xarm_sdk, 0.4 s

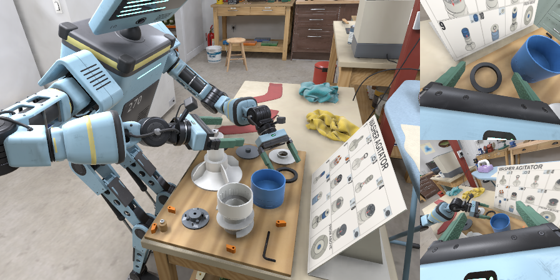R 512 -236 1062, 69 67 -27, 68 -73 -5, 110. L 655 -8 822, 57 -58 -59, -72 -69 -1, 104. Camera 698 -890 1443, -29 81 -51, 95 31 -5
right.set_servo_cartesian([512.0, -235.9, 1062.2, -169.5, -74.3, 33.1])
right.set_gripper_position(850)
left.set_servo_cartesian([655.1, -8.3, 822.4, -179.0, -54.0, -46.9])
left.set_gripper_position(804)

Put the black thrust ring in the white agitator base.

right.set_servo_cartesian([517.8, -243.5, 1040.5, -171.9, -69.5, 31.4])
left.set_servo_cartesian([655.8, -7.8, 822.2, -179.0, -54.0, -46.8])
